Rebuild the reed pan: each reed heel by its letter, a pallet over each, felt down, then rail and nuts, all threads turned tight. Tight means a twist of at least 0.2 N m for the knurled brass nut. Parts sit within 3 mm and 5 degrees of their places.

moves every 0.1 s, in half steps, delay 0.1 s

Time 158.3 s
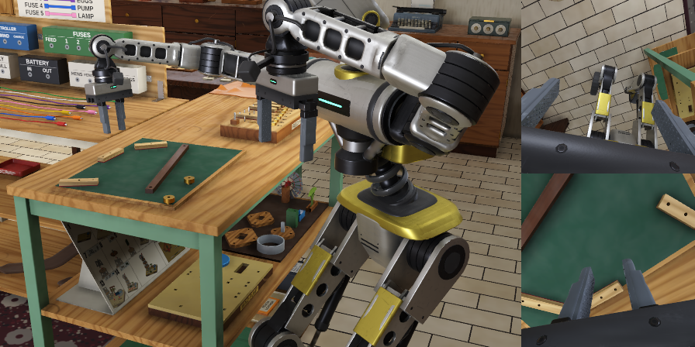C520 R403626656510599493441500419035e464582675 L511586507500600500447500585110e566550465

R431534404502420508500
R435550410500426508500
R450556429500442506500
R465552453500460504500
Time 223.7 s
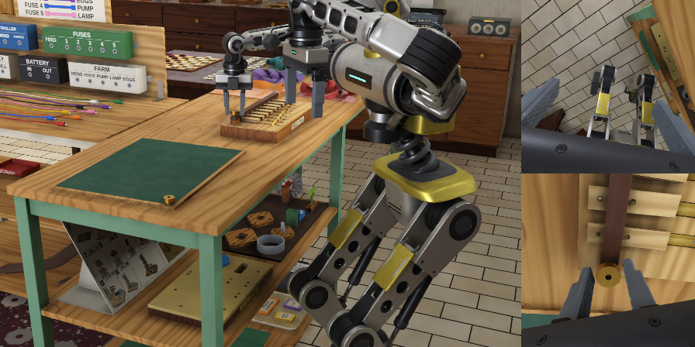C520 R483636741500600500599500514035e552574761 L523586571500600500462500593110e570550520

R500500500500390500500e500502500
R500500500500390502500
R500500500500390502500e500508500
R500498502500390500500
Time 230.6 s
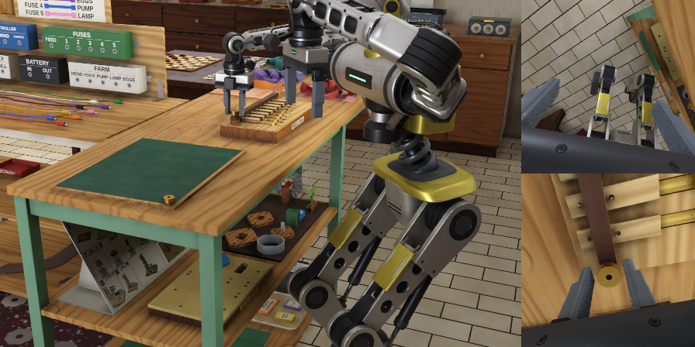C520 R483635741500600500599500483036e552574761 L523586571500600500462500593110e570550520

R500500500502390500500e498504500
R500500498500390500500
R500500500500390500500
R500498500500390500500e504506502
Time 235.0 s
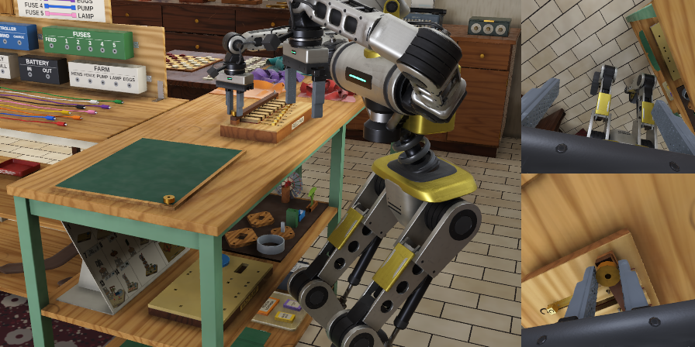C520 R483636741500600500433500574026e552575761 L523586571500600500462500593110e570550520

R498500500500608500500e498498500
R498500500500608500500
R498500500500608500500
R498500500500610500500e498500500
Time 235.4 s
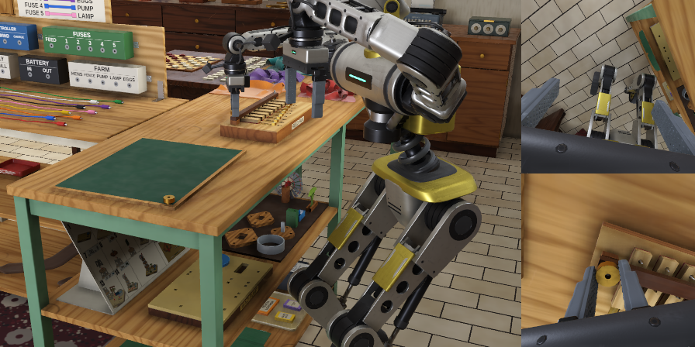C520 R483636741500600500507500600026e552574761 L523586571500600500462500593110e570550520

R498500502500610500500
R498500502500608500500
R498500502500608500500e498502500
R498500502500608500500
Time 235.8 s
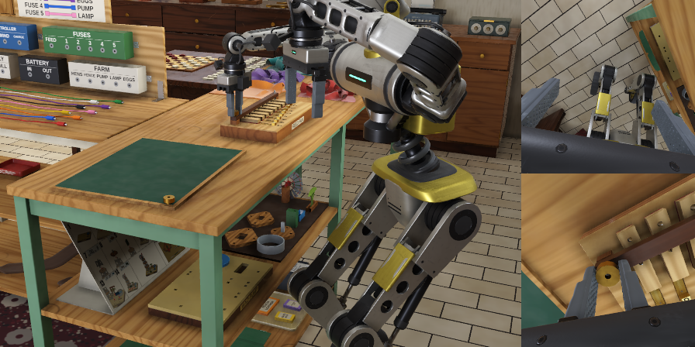C520 R483636741500600500577500564026e552574761 L523586571500600500462500593110e570550520

R500498502500610500500
R500498502500610500500
R500498502500608500500e500502500
R500498502500608500500
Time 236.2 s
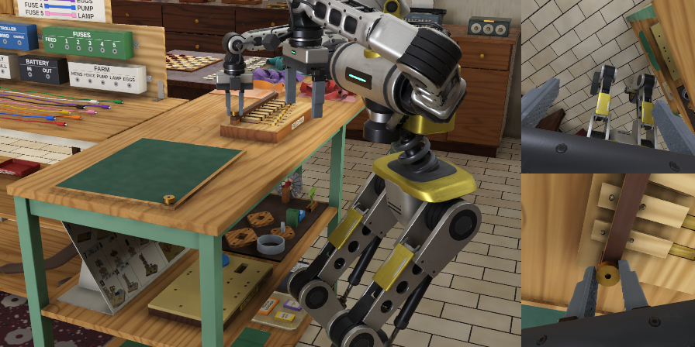C520 R483636741500600500599500489026e552574761 L523586571500600500462500593110e570550520

R500498502500602500500
R500498502500564500500
R500498502500524500500
hold
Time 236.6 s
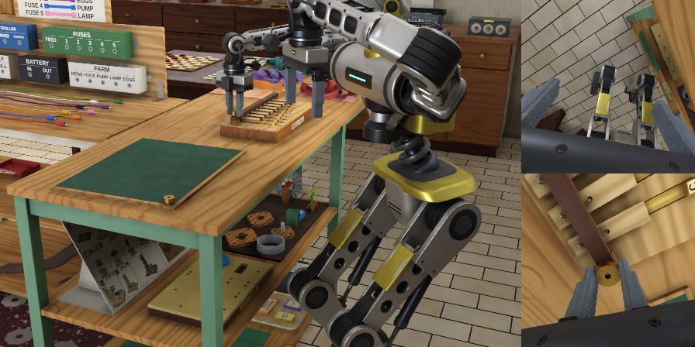C520 R483636741500600500578500437026e552573761 L523586571500600500462500593110e570550520

hold
R500498502500500500510
R500498502500500500509
hold
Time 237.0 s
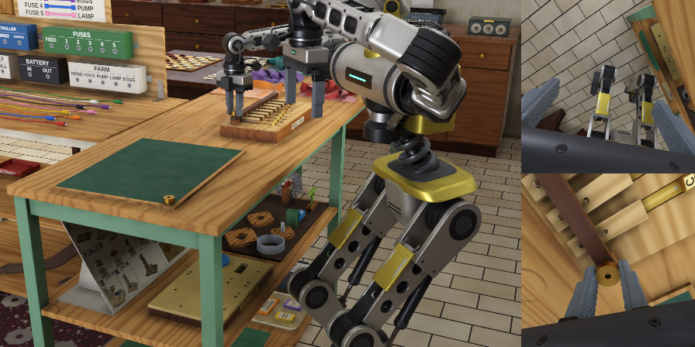C520 R483636741500600500576500435036e552573760 L523586571500600500462500593110e570550520

hold
R500500500500492500500
R500500500500454500500e498506500
R500500500500414500500
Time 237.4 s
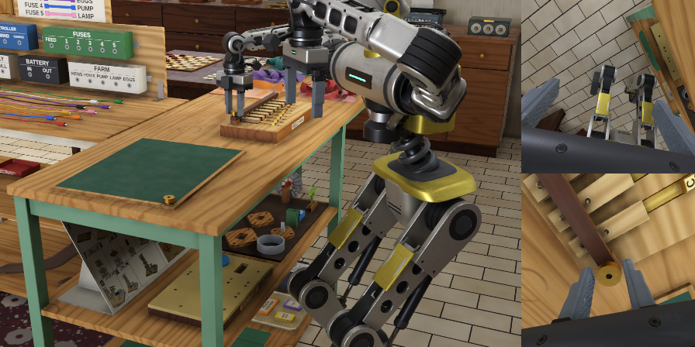C520 R483635741500600500578500437035e552573760 L523586571500600500462500593110e570550520

R500502498500394500500
R500500498500390500500e498502500
R500500500500390500500
R500500502500390500500e504508502
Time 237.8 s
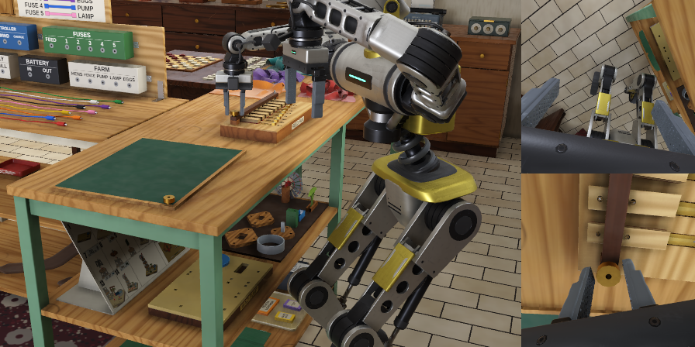C520 R483635741500600500599500513035e552574761 L523586571500600500462500593110e570550520

R500500500500390500500
R500500500500390502500
R500500500500390502500e502502500
R500500500500390500500
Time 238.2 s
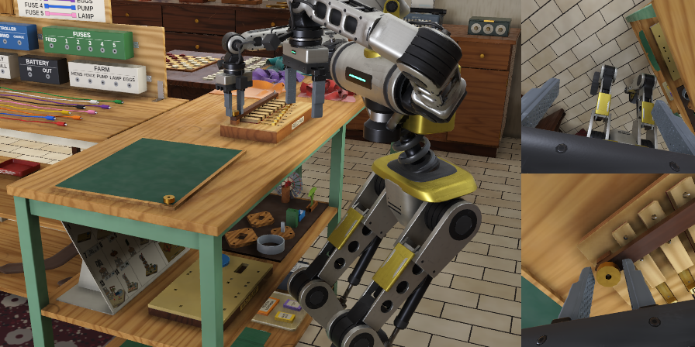C520 R483636741500600500558500581035e552574761 L523586571500600500462500593110e570550520

R500500500500390500500
R500500500500390500500e500504500
R500500500500390500500
R500500500500390500500
